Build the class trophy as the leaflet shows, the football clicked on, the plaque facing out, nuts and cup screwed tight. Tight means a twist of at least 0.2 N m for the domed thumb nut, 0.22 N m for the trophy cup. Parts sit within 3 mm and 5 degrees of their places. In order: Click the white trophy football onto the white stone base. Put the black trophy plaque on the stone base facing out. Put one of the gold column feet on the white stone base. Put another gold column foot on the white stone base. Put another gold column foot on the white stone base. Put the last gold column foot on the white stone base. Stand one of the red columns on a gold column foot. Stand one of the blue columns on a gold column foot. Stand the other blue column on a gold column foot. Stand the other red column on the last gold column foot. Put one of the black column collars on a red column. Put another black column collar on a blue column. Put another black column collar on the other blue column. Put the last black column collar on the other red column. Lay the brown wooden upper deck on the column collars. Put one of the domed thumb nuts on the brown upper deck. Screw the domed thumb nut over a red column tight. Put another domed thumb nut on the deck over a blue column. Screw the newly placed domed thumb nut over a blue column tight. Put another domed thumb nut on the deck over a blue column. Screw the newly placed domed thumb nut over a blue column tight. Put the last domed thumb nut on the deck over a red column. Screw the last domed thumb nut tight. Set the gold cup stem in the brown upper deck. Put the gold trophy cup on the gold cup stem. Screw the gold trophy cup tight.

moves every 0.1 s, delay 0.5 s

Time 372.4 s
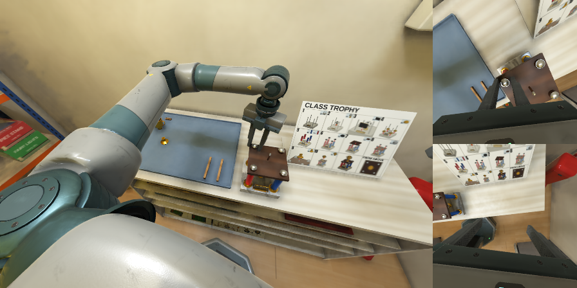C549 R637565291500600500588500453128e657521212 L539613345500600500589500454034e458554369 E528549

L499499499500423499500
L499499499500423499500e500499500
L499499499500423500500
L499499499500423500500
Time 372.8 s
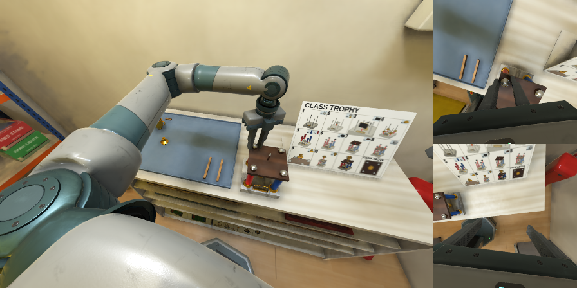C549 R637565291500600500588500453128e657521212 L539612345500600500593500537034e458554369 E528549

L499499499500423500500
L498499500500422499500
L498500500500422499500
L498500500500423499500
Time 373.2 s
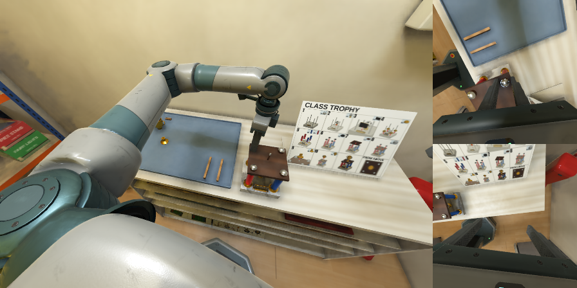C549 R637565291500600500588500453128e657521212 L539612345500600500533500594034e458554369 E528549

L499499499500427500500e501500500
L499499499500447500500
L499499499500469500500
hold
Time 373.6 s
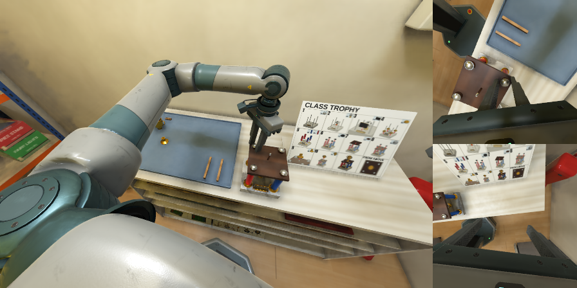C549 R637565291500600500588500453128e657521212 L539612345500600500451500587034e458553369 E528549

L499499500500500500466
L499499500500521500500
L499499500500543500500
L498499500500560500500
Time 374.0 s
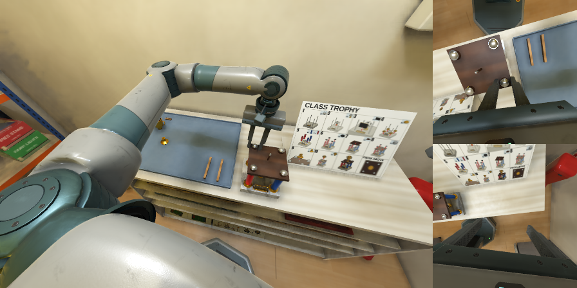C549 R637565291500600500588500453128e657521212 L539613345500600500403500526034e458554369 E528549

L498499500500568500500
L498499500500571500500
L498499499500572500500e501498500
L498499499501572500500
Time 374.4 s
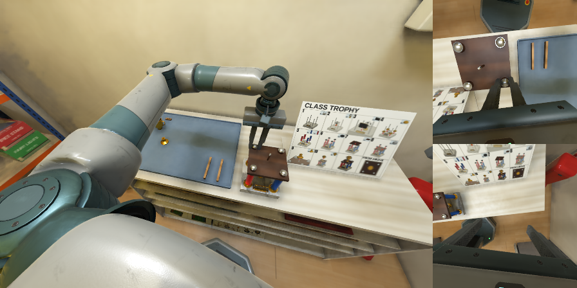C549 R637566291500600500588500453128e657521212 L539613345500600500402500521024e458554369 E528549

L498499499501572500500
L498499499501571500500
L498500500500571500500
L498500500500572500500
